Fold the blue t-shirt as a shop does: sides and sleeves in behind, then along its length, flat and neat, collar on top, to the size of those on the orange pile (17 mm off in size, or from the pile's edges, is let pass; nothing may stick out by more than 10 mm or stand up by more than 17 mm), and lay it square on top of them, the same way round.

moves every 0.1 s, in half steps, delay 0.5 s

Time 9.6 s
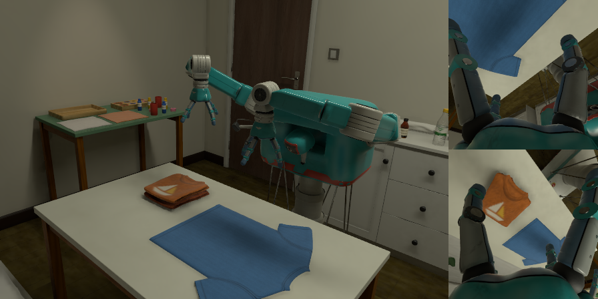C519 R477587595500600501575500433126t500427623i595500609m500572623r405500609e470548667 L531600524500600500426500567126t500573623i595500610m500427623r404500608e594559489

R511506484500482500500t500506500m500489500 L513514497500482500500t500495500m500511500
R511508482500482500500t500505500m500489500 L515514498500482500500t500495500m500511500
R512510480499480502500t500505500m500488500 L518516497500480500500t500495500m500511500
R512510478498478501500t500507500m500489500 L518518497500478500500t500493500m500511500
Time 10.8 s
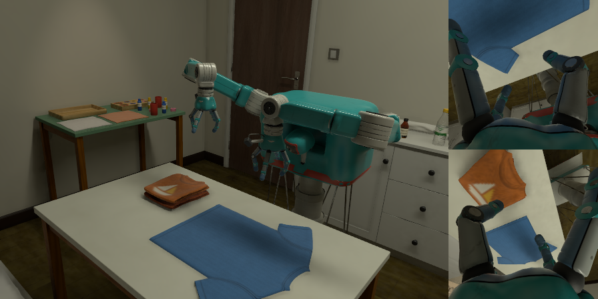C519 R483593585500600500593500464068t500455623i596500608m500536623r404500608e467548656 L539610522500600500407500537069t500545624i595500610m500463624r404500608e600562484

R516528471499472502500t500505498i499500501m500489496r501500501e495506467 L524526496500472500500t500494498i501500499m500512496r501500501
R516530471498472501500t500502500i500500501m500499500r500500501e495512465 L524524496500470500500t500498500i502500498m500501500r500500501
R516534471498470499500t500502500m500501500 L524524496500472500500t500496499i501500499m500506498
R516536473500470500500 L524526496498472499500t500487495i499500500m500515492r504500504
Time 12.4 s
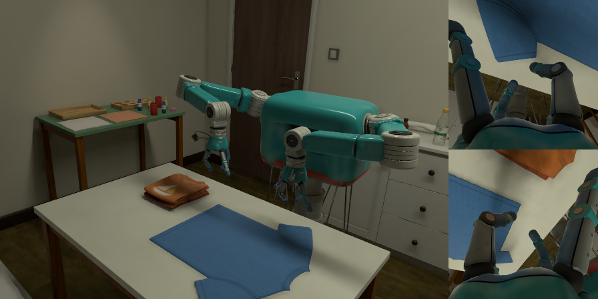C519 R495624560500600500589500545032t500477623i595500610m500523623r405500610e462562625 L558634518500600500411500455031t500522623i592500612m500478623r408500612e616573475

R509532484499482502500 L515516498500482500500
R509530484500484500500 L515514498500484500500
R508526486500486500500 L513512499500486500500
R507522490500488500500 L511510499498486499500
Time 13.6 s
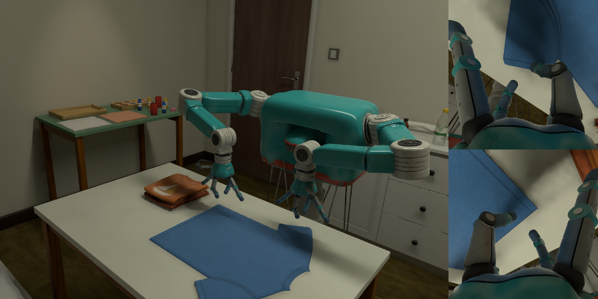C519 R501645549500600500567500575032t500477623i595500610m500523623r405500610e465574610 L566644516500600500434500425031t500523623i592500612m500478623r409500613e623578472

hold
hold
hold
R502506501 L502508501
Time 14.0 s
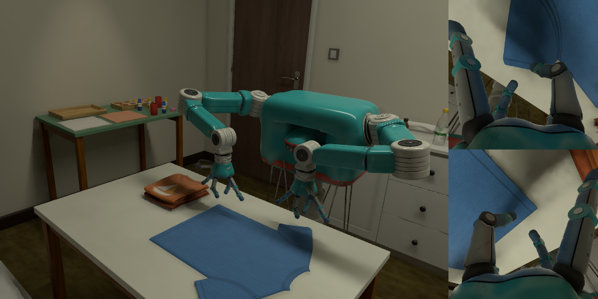C519 R501644549500600500567500575032t500477623i595500610m500523623r405500610e465574610 L566644515500600500434500425031t500523623i592500612m500478623r409500613e624578472

R502518501 L502518501e498508501
R499528502 L501526498e496508501
R498532501 L501530498e498514499
R498532501 L501532498e498524501
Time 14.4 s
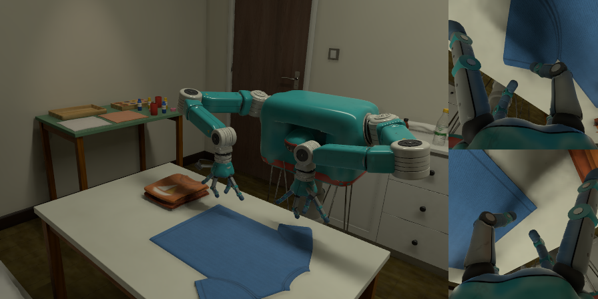C519 R501644549500600500567500575032t500477623i595500610m500523623r405500610e465574610 L566644516500600500433500425031t500523623i592500612m500478623r409500613e623578472

R500528500498498499500 L501528498
R501528502 L502528499
R499522502 L502522501
R500512500 L502510501
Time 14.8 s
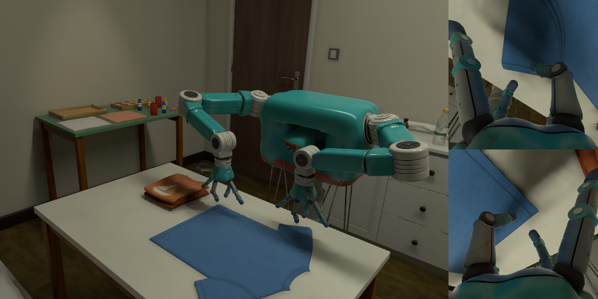C519 R501649549500600501567500574032t500477623i595500610m500523623r405500610e465576610 L566650515500600500434500425031t500523623i592500612m500478623r409500613e623580473

hold
hold
hold
hold
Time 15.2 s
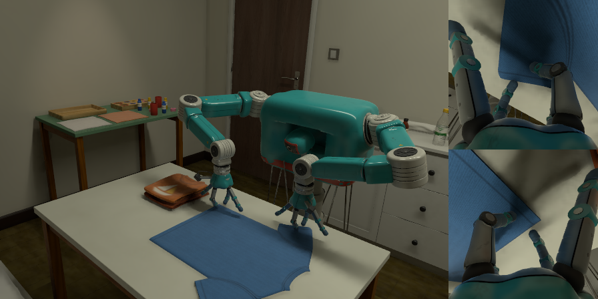C519 R500656549500600500566500575032t500477623i595500610m500523623r405500610e465580609 L566656514500600500434500425031t500523623i592500612m500478623r409500613e623584473

hold
hold
L499494502
hold
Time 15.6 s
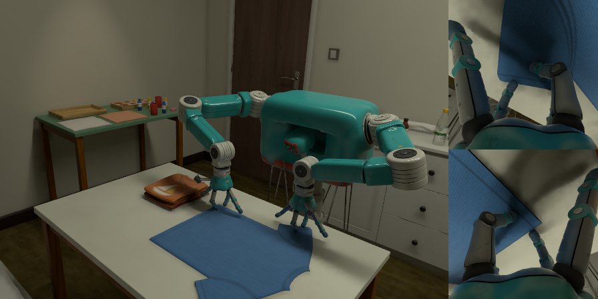C519 R500657548500600500566500575032t500477623i595500610m500523623r405500610e465581609 L566657515500600500433500425031t500523623i592500612m500478623r409500613e623585473

hold
hold
L502498501
R502500501 L502502501
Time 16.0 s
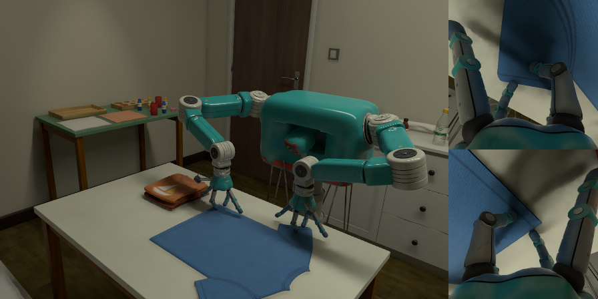C519 R500657548500600500566500575032t500477623i595500610m500523623r405500610e465581609 L566657515500600500434500425031t500523623i592500612m500478623r409500613e623585473

R502504501 L502504501
R501506502 L501504502
R501506502 L501502502
L500502500
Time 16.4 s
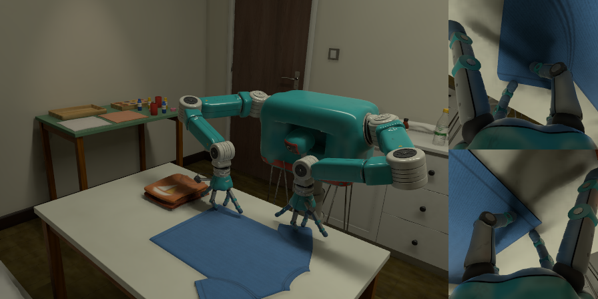C519 R500657548500600500566500575032t500477623i595500610m500523623r405500610e465581609 L566657515500600500434500425031t500523623i592500612m500478623r409500613e623585473

R501504502 L500504500m500499500
L500506500
L502504501
Lm500499501
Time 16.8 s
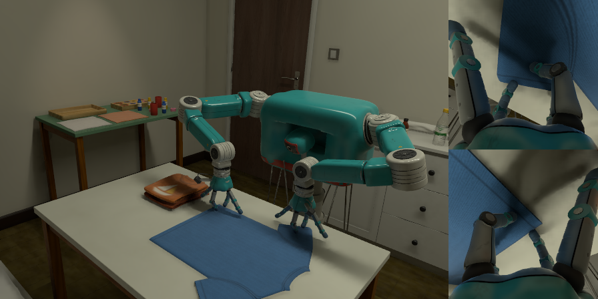C519 R500658548500600499566500575032t500478623i595500610m500523623r405500610e465582609 L566658515500600500433500425031t500523623i592500612m500478623r409500613e623586473

Rt500499501
Rm500500501
Lt500501501m500498502
Rt500499501
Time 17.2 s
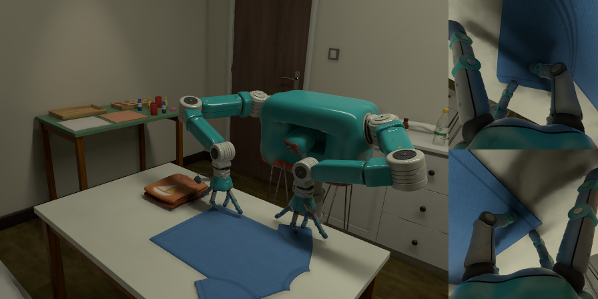C519 R500658548500600499566501575031t500478623i595500610m500523623r405500610e465582609 L566658515500600500433500425031t500522623i592500612m500478622r409500613e623586473

hold
Rt500505500m500495500 Lt500495500m500504501r495500496
L500502500
R501504502t500505500m500495500 Lt500495500m500505500
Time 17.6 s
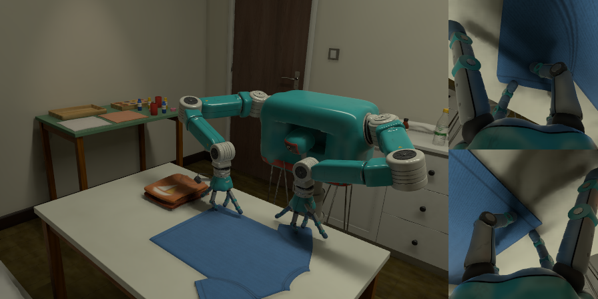C519 R500658548500600499566501575031t500478623i595500610m500523623r405500610e465582609 L566658515500600500433500425031t500522623i592500612m500478622r409500613e623586473

Rt500505500m500495500 Lt500495500m500505500
Rt500504500m500495500 Lt500495500m500505500
Rt500504500m500495500 Lt500495500m500504500
Rt500504500m500495500 Lt500495500m500504500
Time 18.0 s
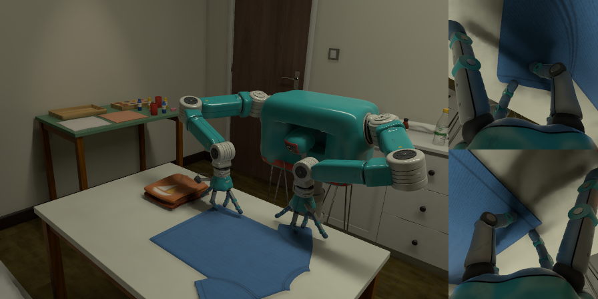C519 R500658548500600499566501575030t500478623i595500610m500522623r405500610e465582609 L566658515500600500433500425030t500522623i592500612m500479623r408500612e623586473

Rt500504500m500495500 L502504501t500495500m500504500
Rt500504500m500495500 Lt500495500m500504500
Rt500504500m500495500 Lt500495500m500504501
Rt500504500m500495500 Lt500496500m500504501
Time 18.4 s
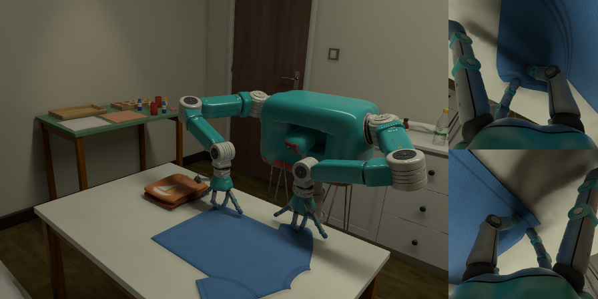C519 R500658548500600499566501575016t500485623i595500610m500515623r405500610e465582609 L566658515500600500433500425016t500515623i592500612m500486623r404500609e623586473

Rt500499500m500495500 Lt500496500
Rm500494500 Lt500495500m500505500
Rm500493502 L502504501t500495498m500507497
Rm500493501 L502504501t500485490i502500499m500522486r502500502
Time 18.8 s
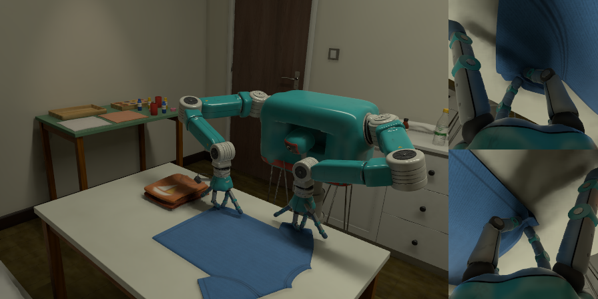C519 R500658548500600499566501575008t500489623i595500610m500510623r405500610e465582609 L566658514499600500433500425005t500508623i592500612m500490622r404500609e623586473

Rt500506498i501500499m500491496r499500499 L502504501t500475481i499500501m500533472r505500504
R498506501t500516491i499500501m500480482r501500501 Lt500472478i496500503m500536467r507500506
Rt500525483i496500503m500471467r504500503 Li494500504
R498504501t500526481i494500505m500468465r506500505 Li494500504r505500504
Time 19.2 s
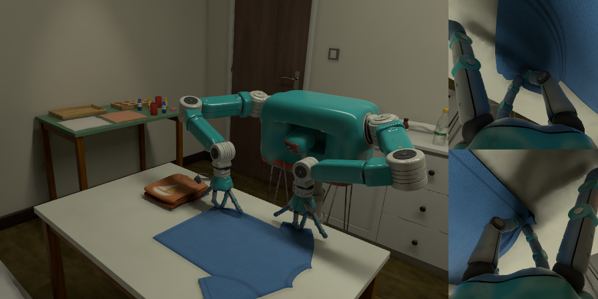C519 R500658548500600499566500575002t500489623i595500610m500505624r405500610e465582609 L566658515499600500433500425001t500506624i592500612m500492624r404500609e623586473

Rt500523483i494500505m500472470r506500505 Li494500504r505500504
R499502502i495500504m500473472r505500504 Li494500504
Ri495500503r505500503 Li494500503r503500502
R499504502 Li495500503
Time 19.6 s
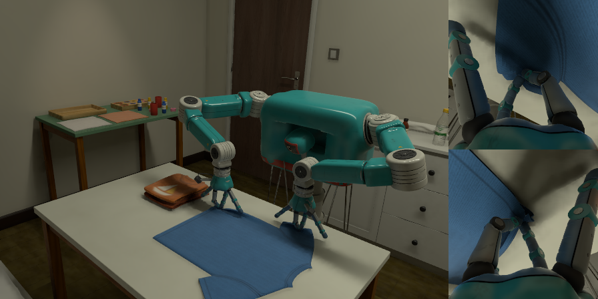C519 R501658548500600500566500575000t500491622i594500611m500497622r406500611e465582609 L566658515500600500433500425000t500506624i591500613m500493623r409500613e623586473

Ri498500501r502500501 Li496500502
Ri495500503r505500503 Li496500502r501500501
Ri494500503r506500503 Lr502500501
R499506502 Li497500501
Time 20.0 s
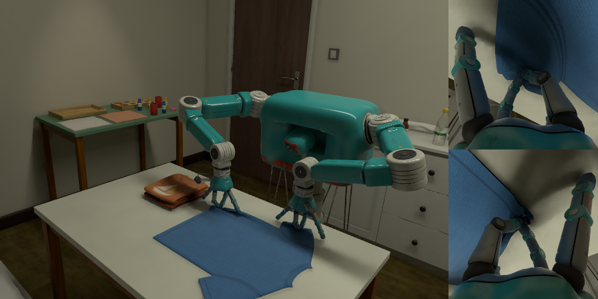C519 R500658548500600499566500575000t500491622i588500616m500497620r412500616e465582609 L566658515500600500433500425000t500506624i584500618m500493623r414500617e623586473

Ri496500502r504500502 Li497500501r501500500
R499504502i496500502r504500502
hold
L502504501
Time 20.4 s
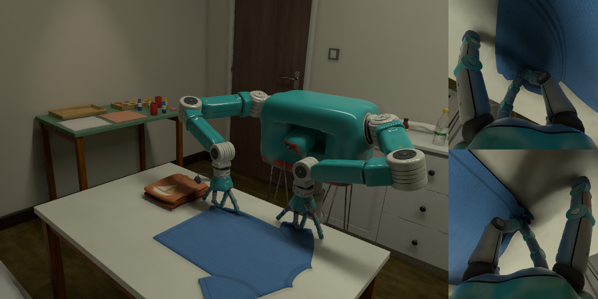C519 R500658548500600499566500575000t500491622i583500618m500497620r417500618e465582609 L566658515500600500433500425000t500506624i578500621m500493623r415500618e623586473

hold
hold
hold
hold
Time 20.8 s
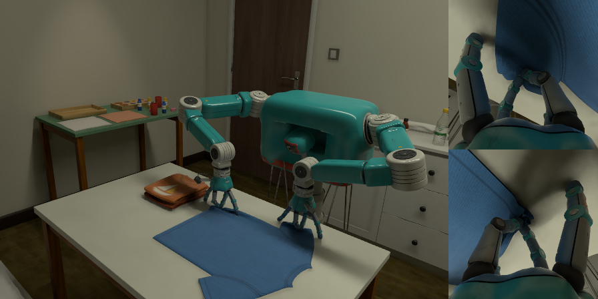C519 R500658548500600499566500575000t500491622i577500621m500498620r422500621e465582609 L566658515500600500433500425000t500506624i575500622m500493623r420500621e623586473

hold
R503500505 L505498504
R506494508 L507494504
R510490509502500501500 L509490507
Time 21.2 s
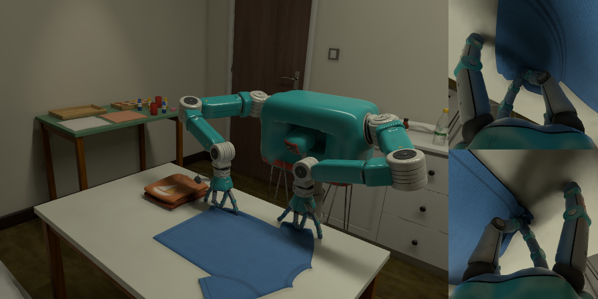C519 R500658548500600499566500575000t500491622i576500622m500498620r424500622e465582609 L566658515499600500433500425000t500506624i575500622m500493623r420500621e623586473

R512488510r501500500 L512486510
R511488511 L513486512501500498500
R513492514 L513488512
R515494513502502501500 L513492512501500498500
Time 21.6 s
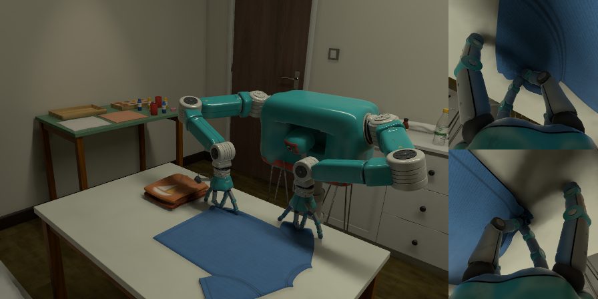C519 R501658549500600499566500575000t500491622i576500622m500497620r424500622e465582609 L567658515500600500433500425000t500506624i575500622m500493623r420500621e623586473

R517496515 L517494515
R519496516502500499500 L519496516502500499500
R518496517 L519496516
R520496518501500498500 L518494517503500497500
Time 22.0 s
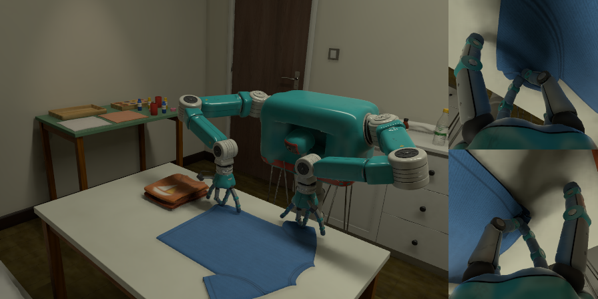C519 R503656551500600500566500575000t500491622i576500622m500497620r425500622e465581610 L569656517501600500433501425000t500506624i575500622m500493623r420500621e624585472

R520498518501500498500 L520494518
R520498518 L522496519502500499500
R522496519502500499500 L522496519
R522496519t500521485i497500501m500475476r502500501 L522496519502500499500
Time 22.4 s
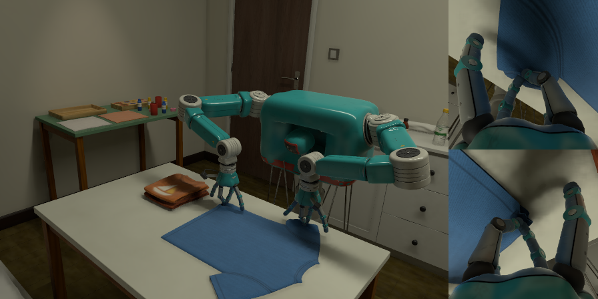C519 R506655554500600502567499574000t500491622i576500622m500497620r425500622e465580610 L572655520502600501434502425000t500506624i575500622m500493623r420500621e625585472

R522498517t500515490i495500502m500483485r506500502 L520496518503500497500
R520498516501500498500t500509495i494500502m500491493 L520496518
R520496518t500516489i498500501m500480483r502500501 L522496519501500498500
R520496518t500523482i502500499m500471471r497500499 L520498518501500498500
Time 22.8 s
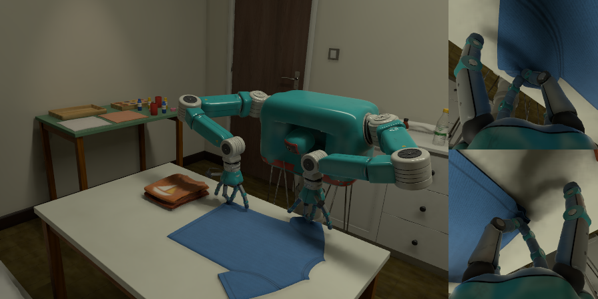C519 R511655558501600502567498574000t500491622i576500622m500497620r425500622e465581610 L577654523503600503434504425000t500506624i575500622m500493623r420500621e626585472

R520498516502500499500r496500499 L520498518502500499500
R519498514t500523483i503500499m500471472 L519498516502500499500
R517498513i502500499r498500499 L515498514
R515498513t500521485i499500500m500476476r501500500 L513498514501500498500e494496500
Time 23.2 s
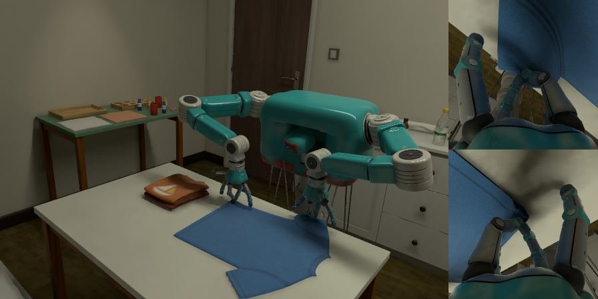C519 R515655561502600503567496574000t500491622i571500624m500499621r430500623e465581610 L581654527504600505434506425000t500506624i575500622m500493623r420500621e626586472

R511498511t500514490i495500502m500484485r505500502 L511498511
R507496506t500507495i494500502m500492493r506500502 L509496507
Rt500500499i494500502m500502500r506500502
Rt500504497i504500498m500497498r496500498
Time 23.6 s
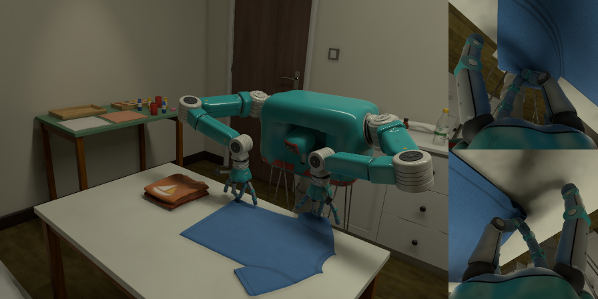C519 R519655565503600504567495574000t500491622i574500622m500497620r426500622e465582610 L585654531506600506434508425000t500506624i575500622m500493623r420500621e627587472

Rt500515491i510500496m500483487r490500496
Rt500501501i527500484m500502505r473500484
Rm500502506
Rt500496501i514500491m500506505r486500491
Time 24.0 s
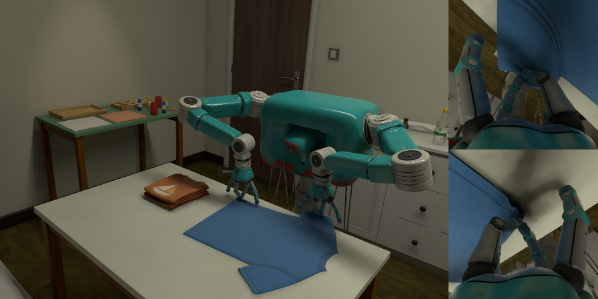C519 R521655566503600504567495574000t500490622i570500624m500498619r430500624e465582609 L587654532506600506434509425000t500506624i575500622m500493623r420500621e626586472

R502496501t500489500i505500496m500518500r495500496
R502492499498498499500t500481500i502500498m500527499r498500499
R501490496498496501500t500485500i503500498m500527499r498500498
R501492498i502500499m500517499r498500498
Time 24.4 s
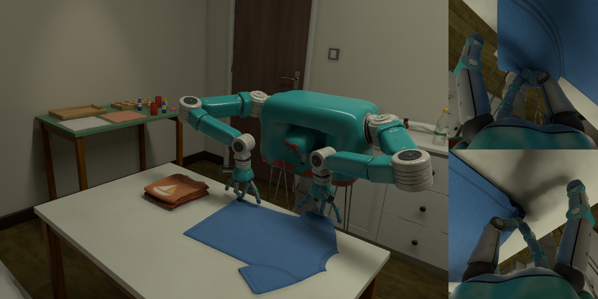C519 R521655566503600504567495574000t500489623i584500617m500500622r416500617e465582609 L587654532506600506434509425000t500506624i575500622m500493623r420500621e626586472

R501492496498498501500i501500499
R501492496495496503500
R502494494r500500501
R500496494498496501500r500500501
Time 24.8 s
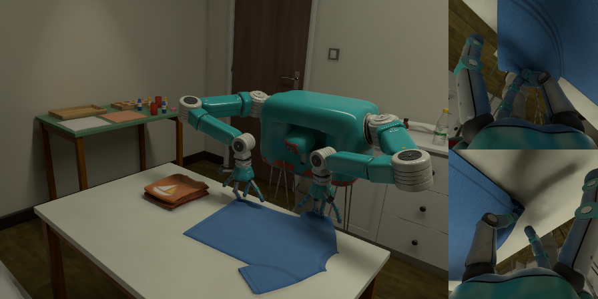C519 R521654566503600503566496575027t500476623i594500610m500517624r405500610e465582609 L587654532506600506434509425000t500506624i575500622m500493623r420500621e626586472

R498498491498494501500r500500501
R498500491500494500500
R498502491500494500500
R500502492500494500500r499500499
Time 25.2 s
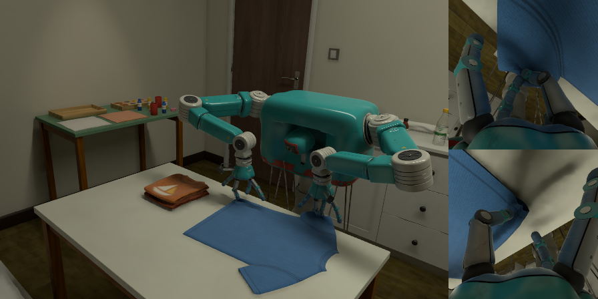C519 R521653565501600501564499577044t500471623i595500609m500529623r404500608e465581609 L587654532506600506434509425000t500506624i575500622m500493623r420500621e626586472

R501502496
R501504498
R500506500e504498495
R500506500
